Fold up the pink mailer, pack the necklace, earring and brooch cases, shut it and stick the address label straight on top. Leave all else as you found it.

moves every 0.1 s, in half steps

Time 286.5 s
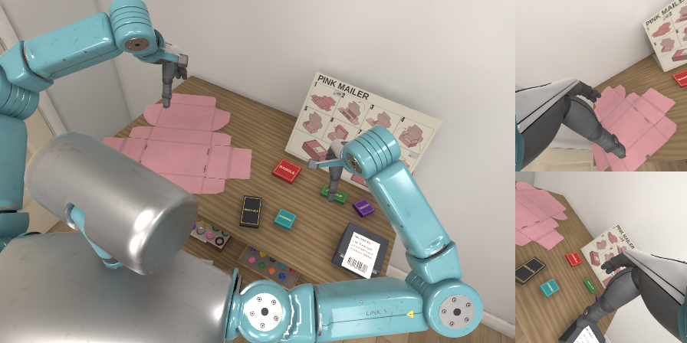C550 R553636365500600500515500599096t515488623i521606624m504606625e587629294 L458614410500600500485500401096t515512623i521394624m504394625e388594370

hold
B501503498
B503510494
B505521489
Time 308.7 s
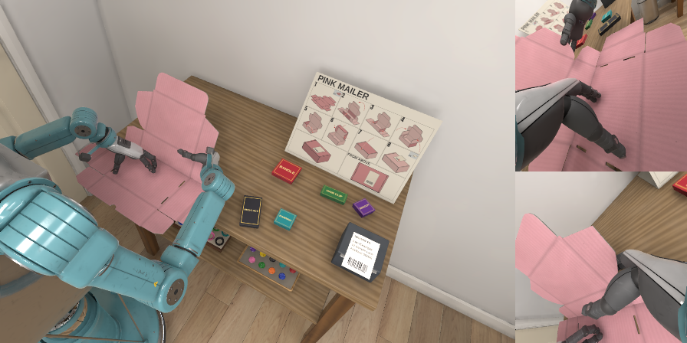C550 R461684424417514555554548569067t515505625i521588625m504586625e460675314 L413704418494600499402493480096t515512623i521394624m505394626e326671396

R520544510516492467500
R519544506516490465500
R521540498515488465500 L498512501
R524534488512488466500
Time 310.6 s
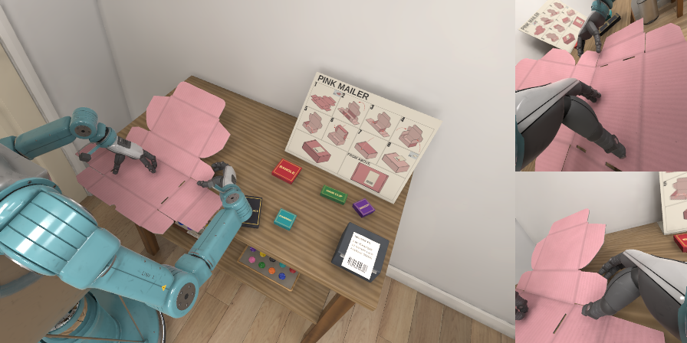C550 R474702415425550543550500587068t515505625i521588625m504588625e466672310 L413704418493600499402493480096t515512623i521394624m504394626e326671396

R476488462500504500500
R470482452500506500500
R467480455i501499500
R463478464
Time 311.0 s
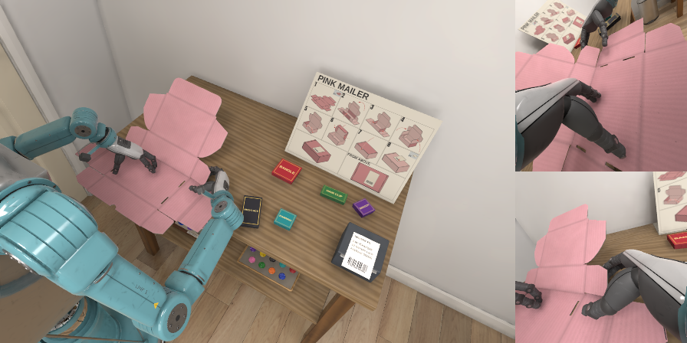C550 R469698406427551545553500585069t515505625i521590625m504588625e463673298 L413704417493600499402493480096t515512623i521394624m504394625e326671396

R458476473e475504464
R454476486i500497501
R450480500
R448486514i500496501 Lm498497500
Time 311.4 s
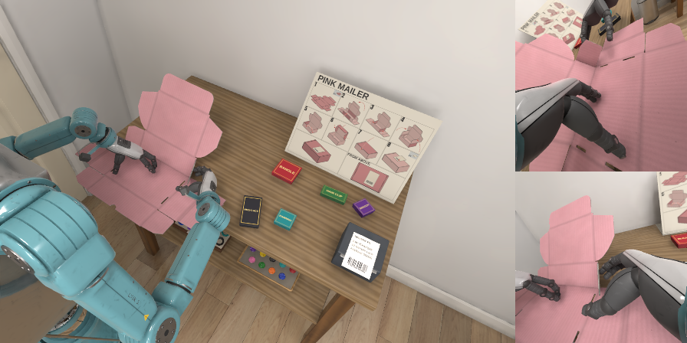C550 R459693403427550545553500585069t515505625i521590626m504588625e458674292 L413704417493600499402493480096t515512623i521394624m504394625e326671396

R449492525
R451496533i501497500
R461498532
R498500499
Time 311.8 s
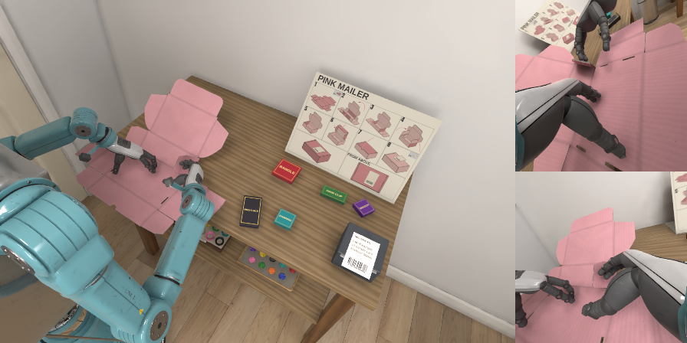C550 R449692408426550545552500585067t515505625i521586626m504588625e453677296 L413704417493600499402493480096t515512623i521394624m504394625e326671396

R533500458499502502500 L498508501
R537498425497506510500i500501499 L501488498499498512500
R518496409492510519500 L504468493501500519500
R495496403491512524500i499502500 L511466484501500525500m500500501
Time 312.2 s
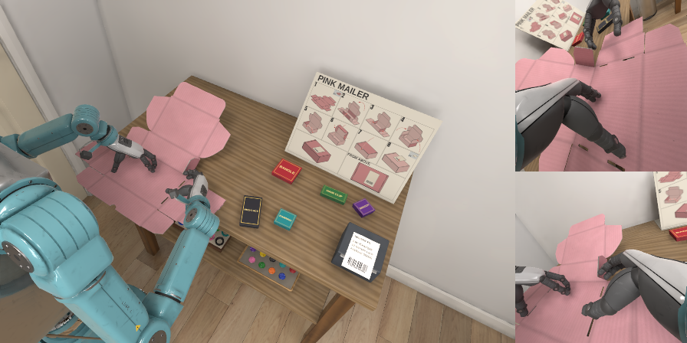C550 R455691395425546547556506583067t515505625i522586625m504588625e454674283 L413701417487599499403487480096t515512623i521394624m502391625e329670398

R479498400492514529500 L510476480501502532500m501502500e562476531
R463502406491514531500 L511484476500502535500m502503500e562466537
R448506414492512533500e432464420 L511488478500502535500e562460537
R434512420494508534500e425462430 L511488478500500535500e564460531
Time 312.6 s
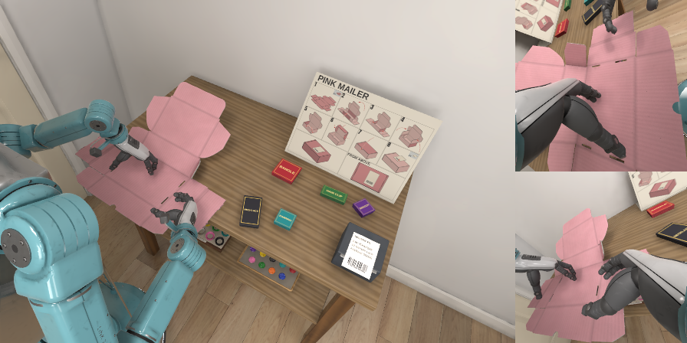C550 R447691375421533553561524576068t515505625i521588626m504588625e442667264 L415697412463593500409464481096t515512623i521394624m504394625e342664405

R424518426497508532500 L511488478500502535500e565460527
R420520431499508533500 L513488479501502534500e565458521
R421522435498506535500 L513490479501502534500e563458514
R429530450499504531500e450466473 L510498480502502528500e552462509
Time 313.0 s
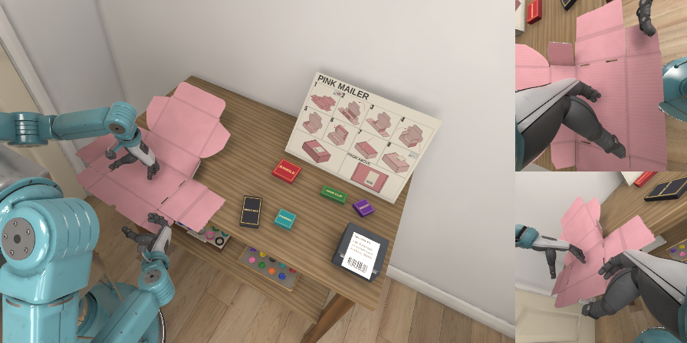C550 R431694360419514557557540572068t515505625i521588626m504588625e426658252 L416694408441581501421442482096t515512623i521394624m504394625e356655410

R439542467500504527500e479482486 L506508485500500521500e538470505
R450554492500504523500e503504503 L504516493500500513500e520482504
R462562510498502520500e508524521 L501520498e505492504
R476550531500502515500e513534533 L500514500
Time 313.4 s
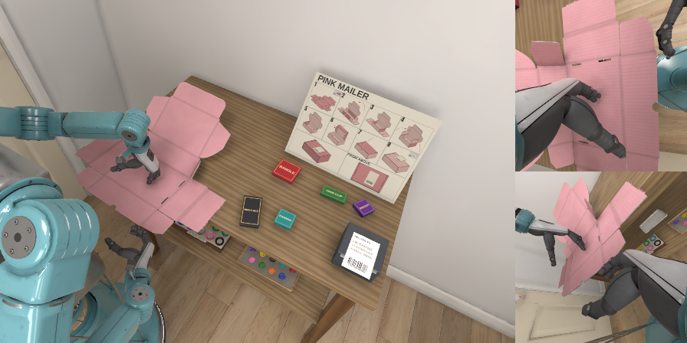C550 R420704357420500559551550570068t515505625i521588626m504588625e424658253 L417695406433574502427434481096t515512623i521395625m504394625e361650411

R487532544500500508500 L498510501
R496516555
R503506559 Li501497499
R505500541 Li501496499
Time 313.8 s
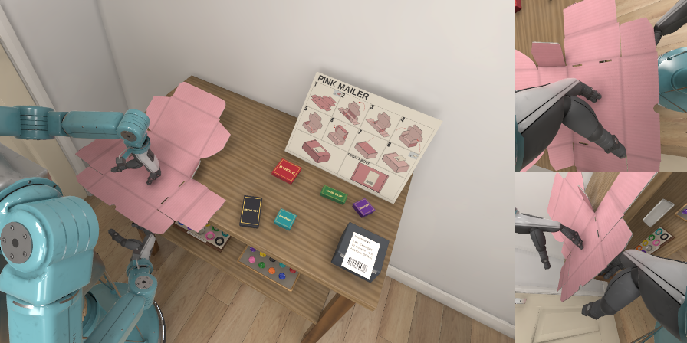C550 R418708368420496559549551570068t515505625i521588626m504588625e427665261 L417696406434575502426435481096t515512623i521397625m504394625e361650411

Li501495498
hold
Li501494498m500499500
Li501493498
Li502492497
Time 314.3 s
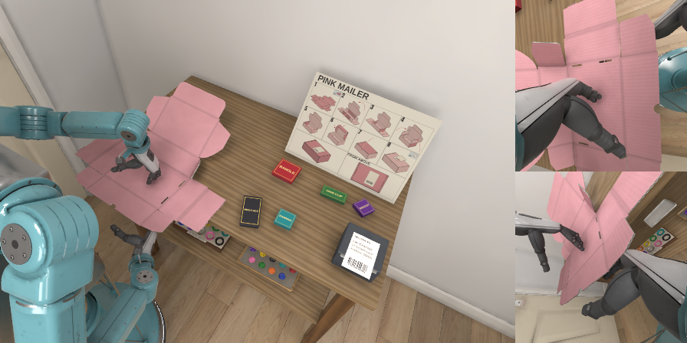C550 R419708370420497559550551570068t515505625i521588626m504588625e428666262 L417696406434575502426435481096t515512623i521397625m504394625e361650411

hold
R501500498 Li502492497
Li502491497m499499500
R500500500
Li502491496
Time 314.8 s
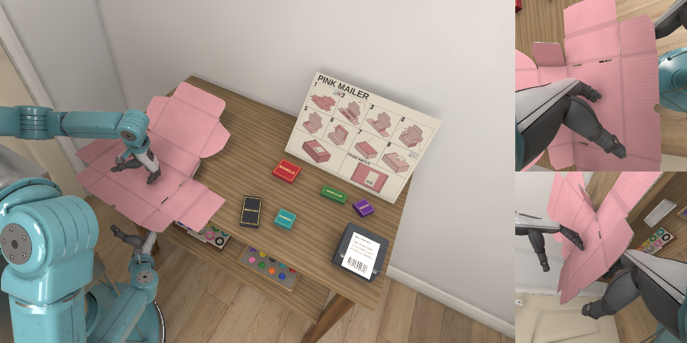C550 R419708370420497559550551570068t515505625i521588626m504588625e428666262 L417696406434575502426435481096t515512623i521396625m504393625e360650411

Li502491496
R500490500 L496510499i502490496
R500474500499500496500 L495510496i502493498m501500500e499498504
R499462502499498489500 L493508494e498494508
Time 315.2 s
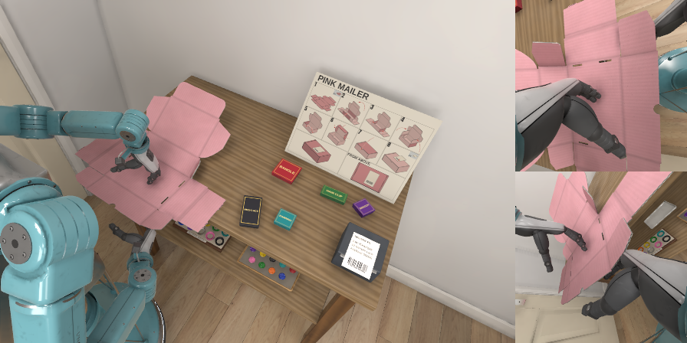C550 R418705369419499559551551570068t515505625i521588626m504588625e429665260 L417696406434575502426436481096t515512623i520395624m504393625e360650411

R501458504501496484500 L493510494i502492497e498494508
R502454507502494480500i501500500 Li503491496e499496504
R505454512502492478500i502499500
R509456517501492475500 Li504491497
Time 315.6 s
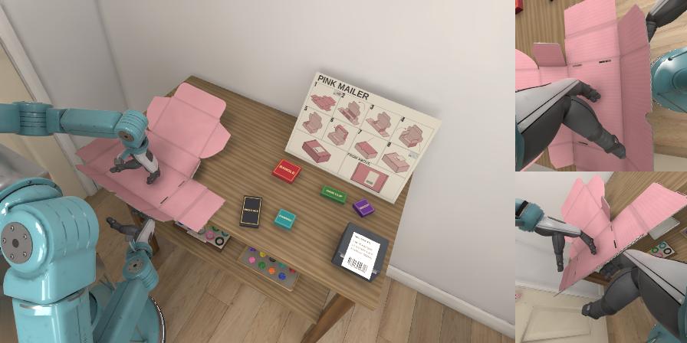C550 R419697371417510555553544572068t515505625i519589625m504588625e435663258 L417695405434575502426436480096t515512623i519394623m504394625e360649413

R512462524502492473500i503498500 L495512496i505491496
R516468530503492474500 Li505495498
R521476533503492476500i503500500 L495510496i505496498
R523482534501490475500 L492514498499502498500i505499500
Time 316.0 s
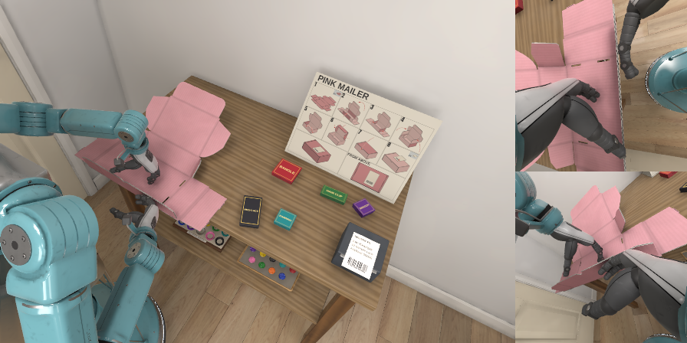C550 R422691376417523551556534576067t515505625i522587625m503587625e436665261 L417696405435576502425437480096t515512623i520392622m505394625e360649413

R523488536502490478500i501501500 L487520496503502484500i506502501e461506518
R519494528503492484500i499501500m502502500 L481524494503500474500i505505502e441508524
R510498515501496490500m502503500 L477526493504500472500i505506503
R506502495 L477528493506502473500i504508503
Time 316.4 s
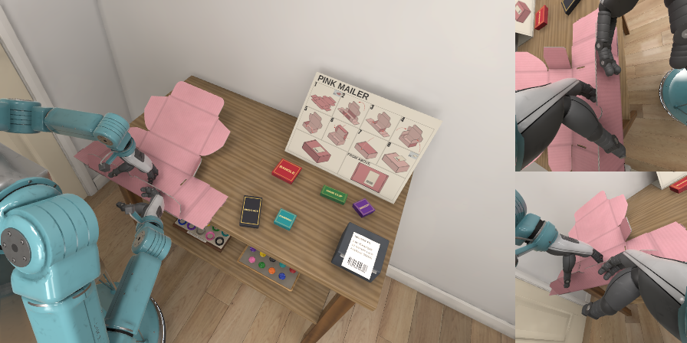C550 R425690380418531548556528578067t515505625i522588625m504586625e439669266 L415698405453588506413456477096t515512623i521394624m505394625e349650417

R502506471500502500500m502504500 L477530493505502474500i504510503
R513512456500500494500 L477530493505502474500i504511503m499500500e431532488
R529514450499494481500 L477530493505502474500i503512503
R545512453497492474500m500503500 L479528494503502482500i502513504m499499500
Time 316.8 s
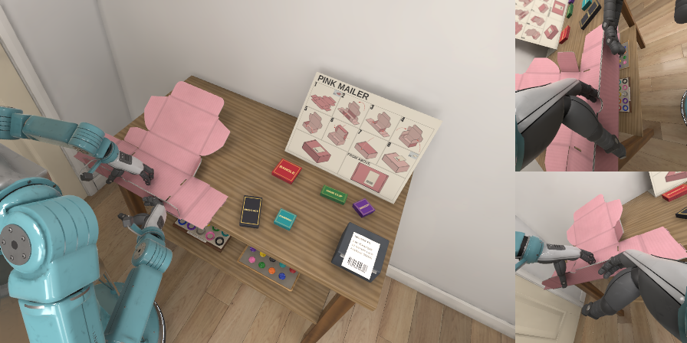C550 R429692371420538546557523579069t515505625i522588625m505589625e442663259 L413702404476596512405479476096t516512623i522397625m504394625e334656416

R554512458497492474500m499501500 Li502513503
R556512466498494479500m499499500 Li501513503
R557512477499496483500m499498500 L492516498498502508500
R550510500499498489500 Lm501500500
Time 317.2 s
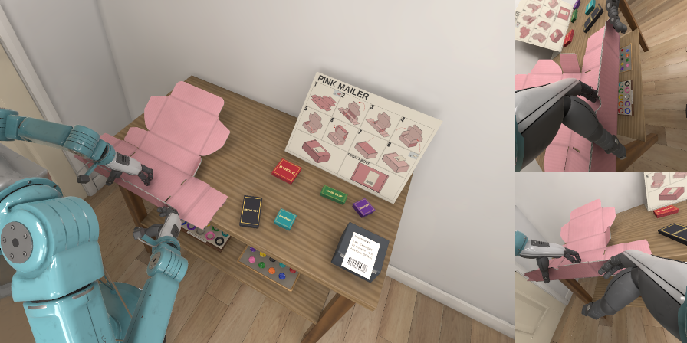C550 R441695365425550543557516581068t515505625i522588625m504589625e453656254 L413702404479597513405483476096t516513623i522398625m503393625e331657415

R543506531500498494500 L490516499498500508500
R530502555
R516498567 Lt499499500i501511502
R499498568
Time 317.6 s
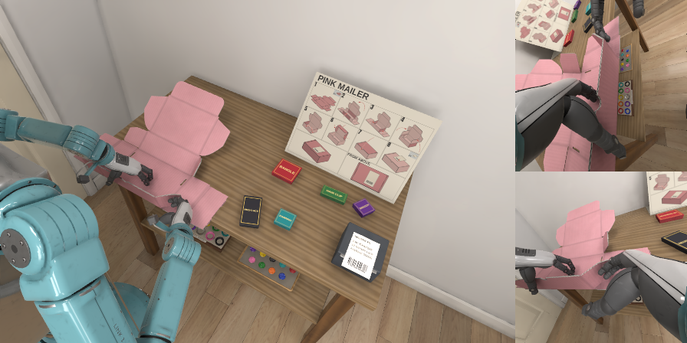C550 R446695376425552542556514581067t515505625i521586625m504588625e458661262 L413702404479597512405483476096t515512623i522399626m504393625e330657415

R484496568 Lt499499500
R469498562i500503500
R454496551 Li500511502
R442498533i500502500
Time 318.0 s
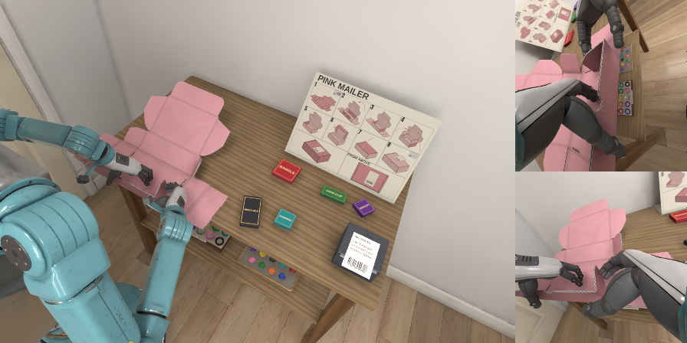C550 R438694388426552542556515581068t515505625i521589625m504588625e453670274 L413702404479597512405483476096t515512623i521400626m504393625e330657415

R433498514
R445498503
R471500500
Ri500499500
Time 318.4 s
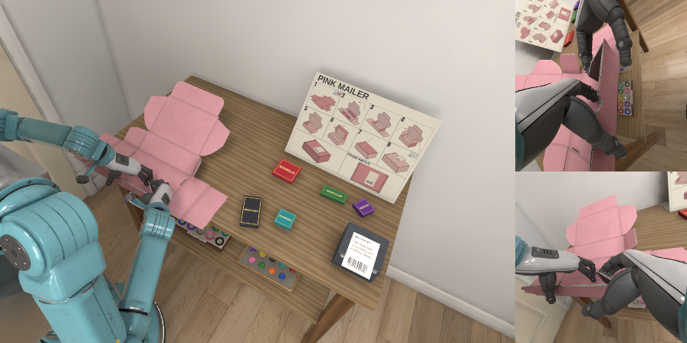C550 R429694389426552543557514581069t515505625i521590625m504589625e444673276 L413702404480597512404483476096t515512623i521400626m504393625e330657415

Lm500501500
hold
Ri500499500
Lt500499499
Rm500499500
Ri500499500 Lt500498499
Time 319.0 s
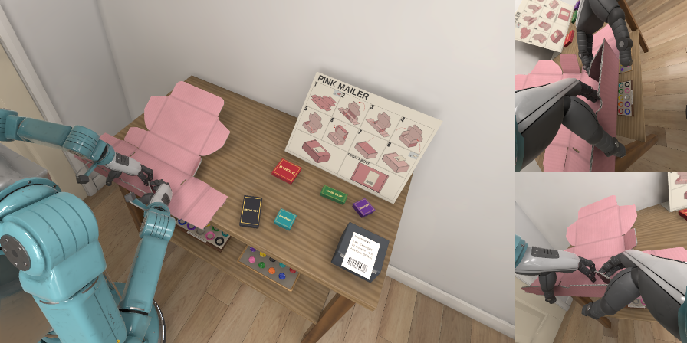C550 R429694388426552542556514581069t515505625i521589625m504588625e444673276 L413702404480597512404483476096t516511622i521400626m504394625e330657415

Lt500498500
Lt499497501
Lt499497501
hold
hold
hold
Lt498499500
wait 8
Rm499500501
hold
R518498497
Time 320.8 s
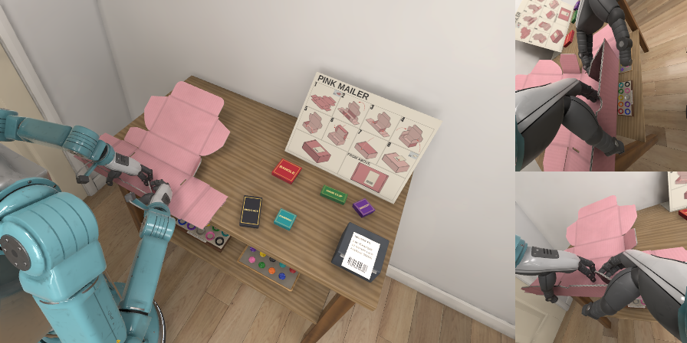C550 R429694388426552542556514581068t515505625i521589625m504588626e444673276 L413702404480597513404483476096t516507623i521400626m504394625e330657415

R553494489499496502500e554486493
R574492476500494506500t500497499i500503500m500503499e575472480
R572492461501498511500m501503499
R557496448502504515500t500495500i500505500m501505499
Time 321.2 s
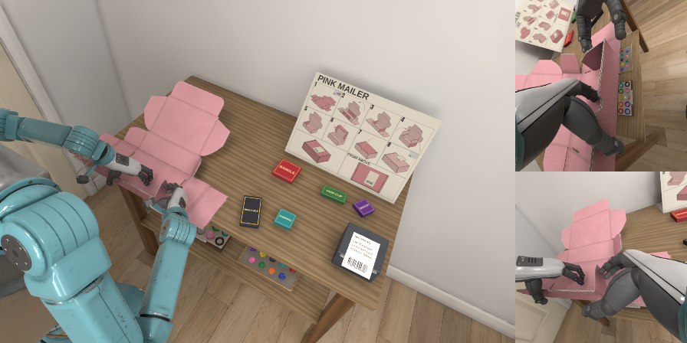C550 R442692383423548541554517583072t515503624i521591625m503590625e456667271 L413702404480597512404483476096t516507623i521400626m504394625e330657415

R548498443503508518500
R538504442505508518500t500497500i500503500m500503500
R527512443505508520500t500496500i500503500m500504500
R514520444504510522500t500496500i500504500m500505500e468480459
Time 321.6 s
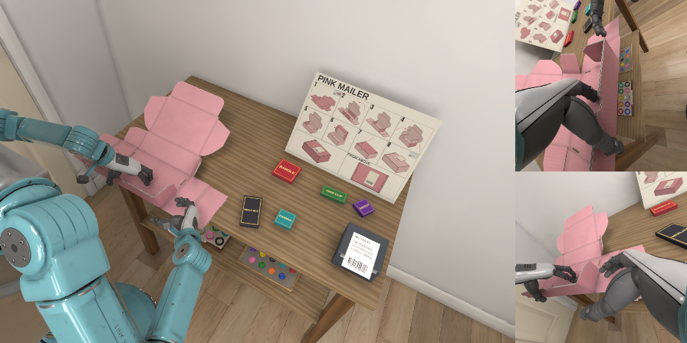C550 R450693371419537546556521580080t515499624i521595625m504594625e460658260 L413702404480597512404483476096t515507623i521400626m504394625e330657415

R506524445504510522500t500495500i500505500m500505500e446494465
R499526446506508523500e439500474
R499528448504508522500t500496500i500504500m500504500 Lt499500500
R498534456503508518500t500496500i500503500m500504500 Lt500500501
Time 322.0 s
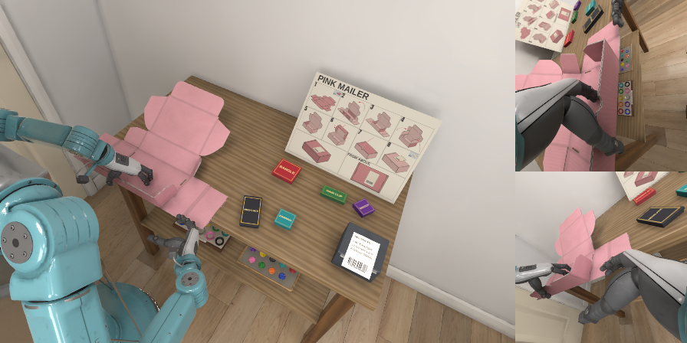C550 R451698360418522553557528577091t515494624i521600625m504599625e448657254 L413702404480597512404483476096t515507623i521400626m504394625e330657415

R496546470503504511500t500495499i500504499m500505500
R495550490502502507500m500504500 Lt500499500
R494544513t500497499i500503499m500504500 Lt500499500
R492532533
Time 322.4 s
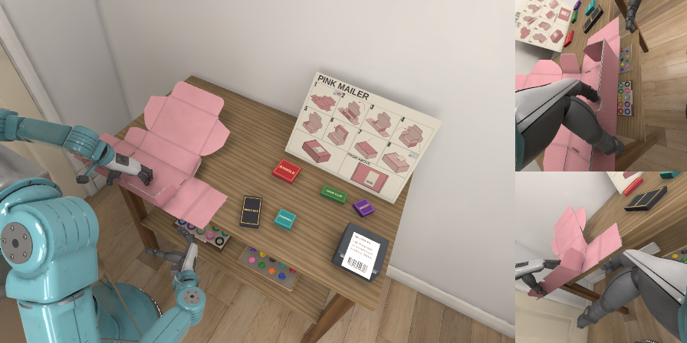C550 R450707357418516556558530576096t515489623i521604624m504605625e442661257 L413702404479597512404483476096t516508623i521400626m504394625e330657415

R493516552i500502500
R499492552500496500500t500499500
R509462532505492497500 Lt499499500
R516442517508486494500
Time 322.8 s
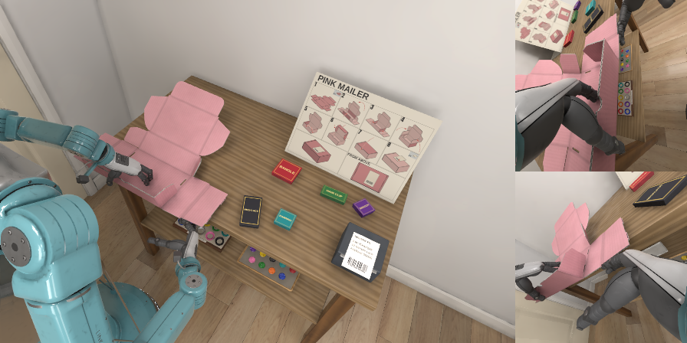C550 R450705365417516553555529578096t515488623i521605624m504606625e446665262 L413702404479597512404483476096t516508623i521400626m504394625e330657415

R518434516510480493500
R521440527515476492500
R526452541517472492500
R534464556516472494500
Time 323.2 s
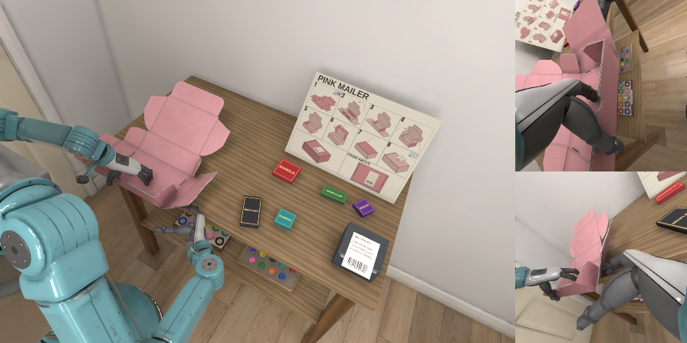C550 R454693370410516540543518589096t515488623i520605624m504606625e457665267 L413702404479597513404483476096t516508623i521400626m504394625e330657415

R540478568514476496500
R545490576509484498500i502501500
R546494578501490504500
R545494580490496512500
